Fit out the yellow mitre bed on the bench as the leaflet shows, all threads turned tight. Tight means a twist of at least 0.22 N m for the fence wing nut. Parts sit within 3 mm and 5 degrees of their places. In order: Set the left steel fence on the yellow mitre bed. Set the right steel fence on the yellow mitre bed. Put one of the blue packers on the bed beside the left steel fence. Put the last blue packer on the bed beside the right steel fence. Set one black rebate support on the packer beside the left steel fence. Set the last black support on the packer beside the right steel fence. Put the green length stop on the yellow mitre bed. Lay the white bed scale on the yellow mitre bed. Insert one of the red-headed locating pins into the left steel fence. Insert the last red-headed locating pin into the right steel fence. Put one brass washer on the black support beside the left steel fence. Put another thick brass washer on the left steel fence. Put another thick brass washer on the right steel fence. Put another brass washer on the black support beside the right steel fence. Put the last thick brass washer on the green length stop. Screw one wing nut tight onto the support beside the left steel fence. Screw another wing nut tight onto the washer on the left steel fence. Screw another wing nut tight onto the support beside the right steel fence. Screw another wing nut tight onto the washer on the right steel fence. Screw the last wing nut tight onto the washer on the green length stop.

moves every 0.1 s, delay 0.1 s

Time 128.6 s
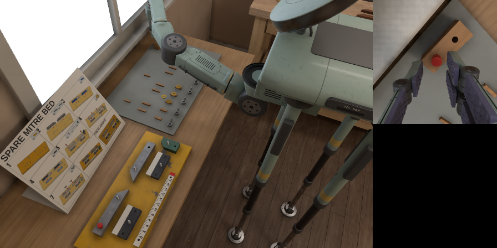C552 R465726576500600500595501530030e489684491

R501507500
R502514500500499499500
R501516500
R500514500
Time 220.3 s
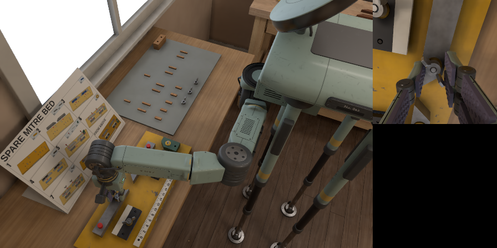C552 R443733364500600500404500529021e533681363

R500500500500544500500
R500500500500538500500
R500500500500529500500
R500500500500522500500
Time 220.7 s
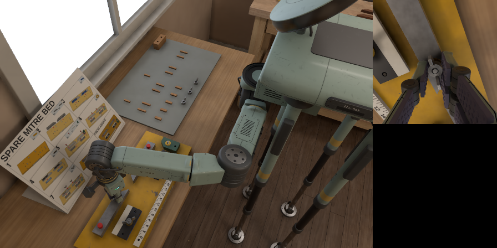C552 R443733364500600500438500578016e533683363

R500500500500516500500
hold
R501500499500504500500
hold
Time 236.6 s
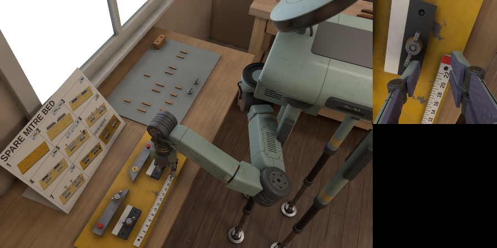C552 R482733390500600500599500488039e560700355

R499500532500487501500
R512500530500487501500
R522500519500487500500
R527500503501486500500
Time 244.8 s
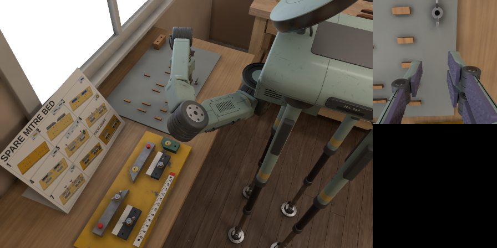C552 R499723482500600500589500455032e501667390

R520517533501497500500e472511536
R511521519e484509521
R504520507e493508507
R500512500
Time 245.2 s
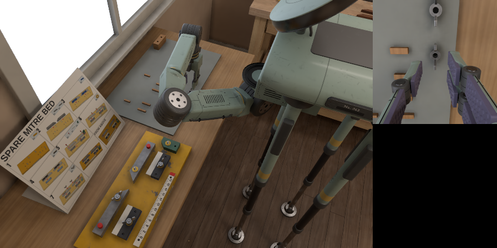C552 R506730494500600500591500458032e490670405

hold
R500500500500500500500
hold
R500501500
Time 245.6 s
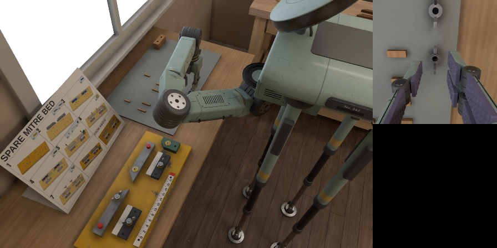C552 R506732494500600500591500458032e489672405

R499507500
R500513500500501500500
R500516500
R500515500
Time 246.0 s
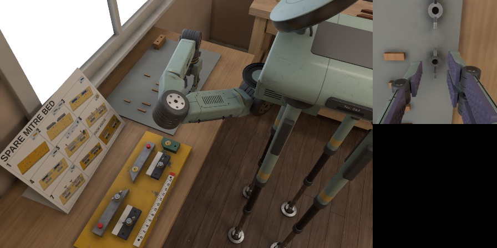C552 R506736494500600500591500458032e489673405

R500513500
R500511500
R500507500
hold
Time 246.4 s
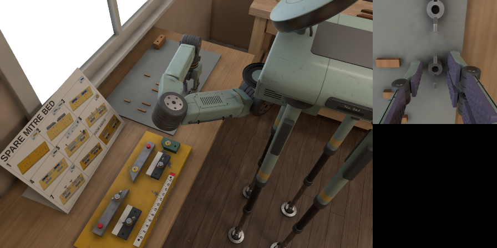C552 R506742494500600500591500458032e488675406

hold
R500500500500500500468
hold
hold
hold
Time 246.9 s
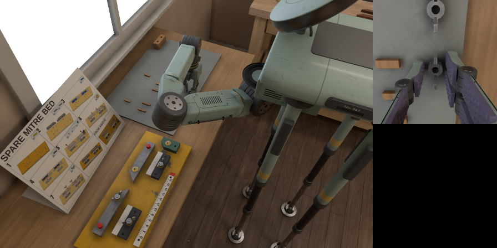C552 R506742494500600500591500458023e488675406

hold
hold
hold
hold
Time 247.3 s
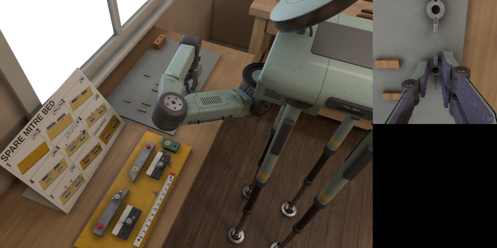C552 R506742494500600500591500458015e488675406

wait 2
R500490500
R500478499
R498466496500499500500
R494461491500496500500
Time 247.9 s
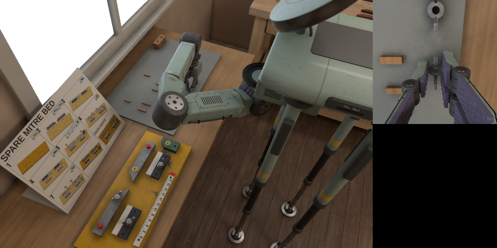C552 R506737494500600500591500457015e489673405

R485470479500487500500
R477483465500476499500
R474494457500469499500
R474498453499465500500
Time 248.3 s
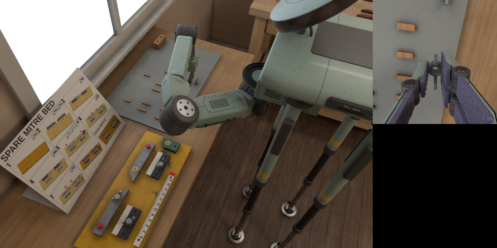C552 R500724485500600501597500476015e497670395

R476500454499463500500
R477501453499460500500
R478501453499459500500
R478500453499459501500
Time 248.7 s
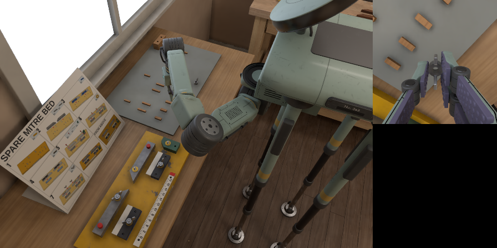C552 R489724465501600501595499532015e514669378

R479499455500459501500
R480500456500459500500e528504484
R479500454499458500500e522511485
R479501455499458500500
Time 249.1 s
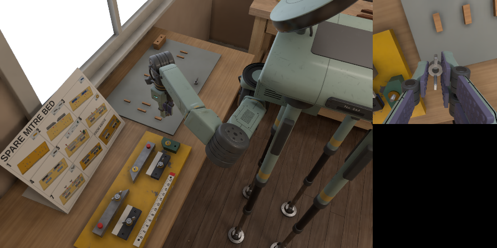C552 R480724445500600501558499581015e529669369

R479500455499459500500
R479500454500460501500
R479500453500460501500
R478500452500461500500e513497497
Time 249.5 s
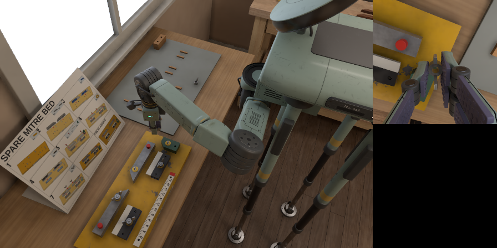C552 R470724425500600501499499600015e539669365

R478500452500463500500e504510495
R479501454499467500500e501513495
R480502457499472500500
R483504464499479500500
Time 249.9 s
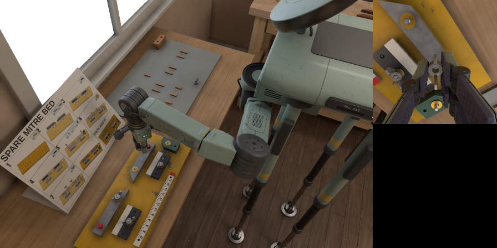C552 R461724403500600501445499584015e542671363

R488507474499489501500
R492509485
R496506493
R499502499500500500500
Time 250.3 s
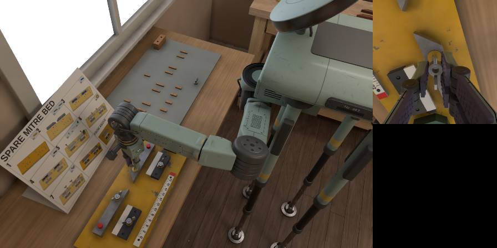C552 R455727391499600501430499571015e541673363

hold
hold
R500504501
R500507501
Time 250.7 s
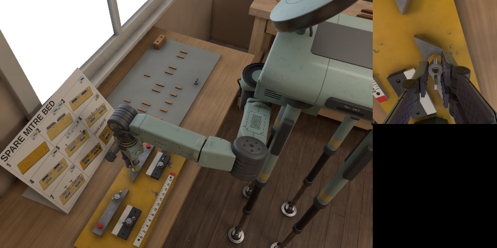C552 R455728391499600500430499571015e541673363

R500507500499500500500
R500506500
R500505500
R500505500
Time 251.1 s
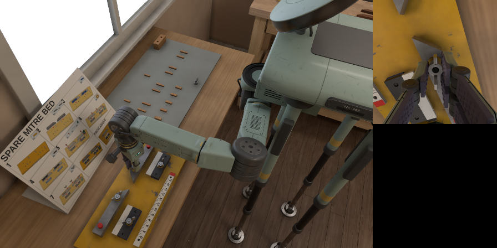C552 R455731391499600500430500571015e541674362

hold
R500501500
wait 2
R500501500500512500500
R500501500500524500500
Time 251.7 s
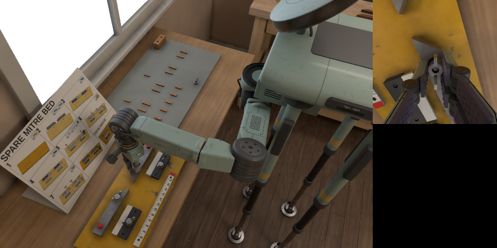C552 R455732391499600500430500571015e541674362

R500501500500534500500
R500501500500543500500
R500501500500547500500
R499501500500549500500
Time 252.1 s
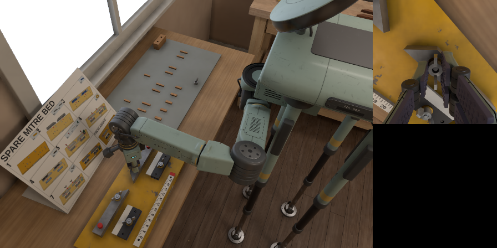C552 R455732391499600500470500596015e541677361

R499501500500547500500
R500501500500548500500
R500501500500547500500
R500501500500543500500
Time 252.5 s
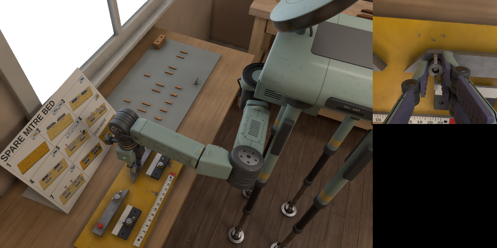C552 R455732391499600501542500591015e540682360

R500501500500528500500
hold
hold
hold
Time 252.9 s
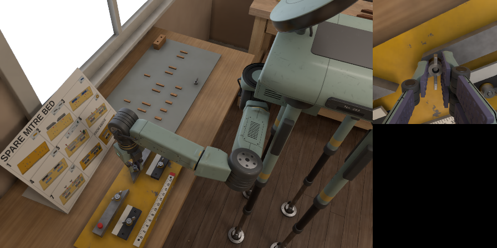C552 R455732391499600501575500566015e539684360

R500501500500501499524
hold
R500501500500500500500
hold
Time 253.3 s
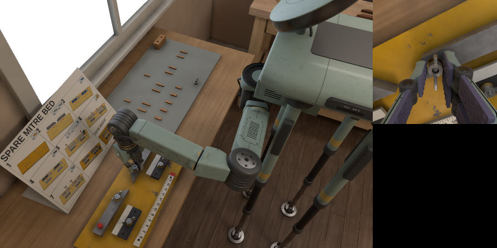C552 R455732391500600501575499566023e539684360

hold
hold
R501499500
R502497502499500500500
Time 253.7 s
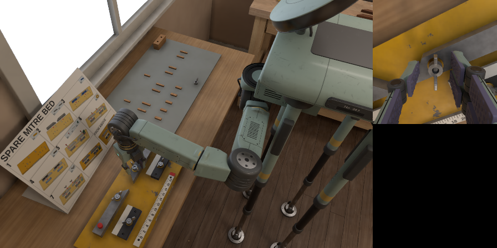C552 R455732391500600501575499566039e539684360

R499496509499497500500
R492498521500491500500
R495500527500487500500
R508500526500486500500
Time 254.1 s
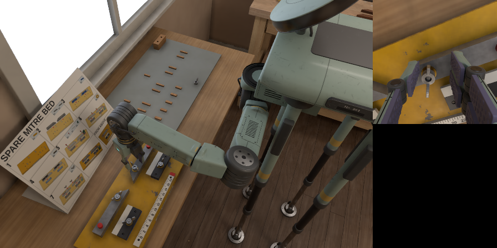C552 R453731397500600500569500572039e537683361

R520500516500486500500
R526500503500487500500
R523500489500487500500
R516499478501486499500e523503493
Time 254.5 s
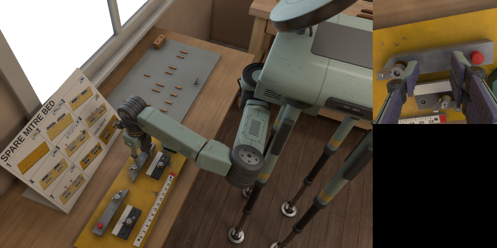C552 R462731402500600499553501585040e540681361

R502499474501486499500e509504497
R486500476500486500500
R474501485500486500500
R468500498500486500500
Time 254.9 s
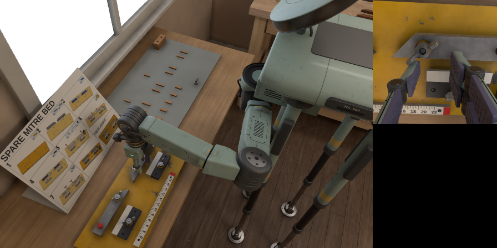C552 R460731392500600500534500594039e545681359

R470500512499486500500
R478500523499487500500
R493500527500487501500
R507500526500487501500
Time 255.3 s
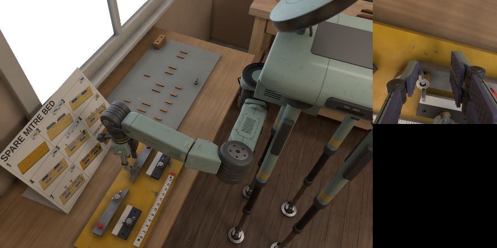C552 R449731398501600500513500599040e533680363

R519500517500487501500
R526500505500486500500
R524500491501487500500
R517500479501486500500
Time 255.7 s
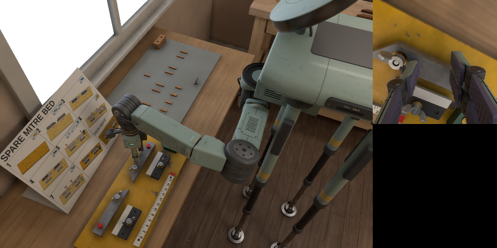C552 R458731403500600500493500600039e536677363

R502500473500486499500
R487500473500486499500
R475500481500487500500
R469500492500487500500
